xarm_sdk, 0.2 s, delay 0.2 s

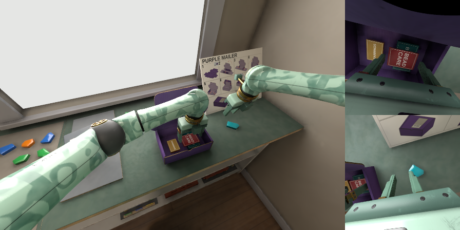R 586 -264 917, 24 9 -97, 35 -94 1, 34. L 498 -81 848, 0 0 -100, 33 -94 0, 89. Base. Head 0 46. Camera 162 0 1337, 69 0 -72, 0 -100 0
right.set_servo_cartesian([585.5, -264.2, 916.8, 179.7, -15.0, 20.5])
right.set_gripper_position(264)
left.set_servo_cartesian([497.8, -80.9, 848.1, 179.9, -0.2, 19.3])
left.set_gripper_position(689)
base.move(0.0, 0.0, 0.0)
head.move(-0.1, 46.1)

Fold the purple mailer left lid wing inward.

right.set_servo_cartesian([585.4, -264.0, 917.0, 179.7, -15.0, 20.5])
left.set_servo_cartesian([497.7, -79.9, 895.2, 180.0, -0.2, 19.3])
base.move(0.0, -0.2, 0.0)
